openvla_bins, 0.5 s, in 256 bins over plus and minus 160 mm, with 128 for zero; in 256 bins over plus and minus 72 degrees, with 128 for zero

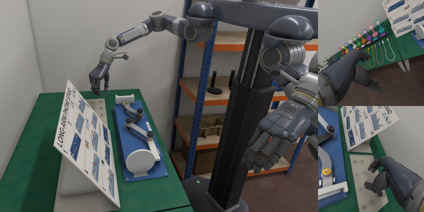R -284 -73 1138, -6 88 46, -44 39 -81, 38, tips 15 20 124, 24 73 125, 6 74 125, -10 40 66, -21 39 59. L 248 112 536, -6 88 47, 86 -19 47, 96, tips 15 12 123, 21 -106 124, 4 -106 125, -13 -107 122, -28 -104 102. Base. Camera 613, 6 -88 -47

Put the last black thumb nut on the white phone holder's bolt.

53 129 171 126 158 143 103 128 128 128 128 128 128 128 128 128 128 128 128 128 128 128 128 128 128 128 128 128 255 128 128 128 128 128 128 128 128 128 128 128 128 128 128 128 128 128 128
